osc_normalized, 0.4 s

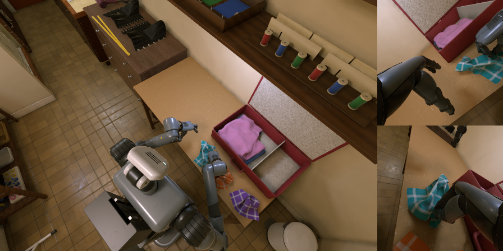R 431 -40 37, 0 1 -100, 66 75 1, 0, tips 16 36 123, 24 49 124, 6 48 123, -14 43 56. L 430 163 148, -1 -1 -100, -97 26 1, 96, tips 17 13 122, 29 -106 123, 6 -107 125, -13 -40 67. Base. Camera 65 -190 1218, 34 33 -88, 70 -72 0

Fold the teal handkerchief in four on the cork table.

[0.002, -0.040, 0.090, -0.008, 0.001, -0.183, 1.00, 0.000, 0.000, 0.000, 0.000, 0.000, 0.000, 0.000, 0.000, 0.000, 0.000, 0.000, 0.000, 0.000, 0.000, 0.000, 0.000, 0.000, 0.000, -1.00, 0.000, 0.000, 0.000, 0.000, 0.000, 0.000, 0.000, 0.000, 0.000, 0.000, 0.000, 0.000, 0.000, 0.000, 0.000]
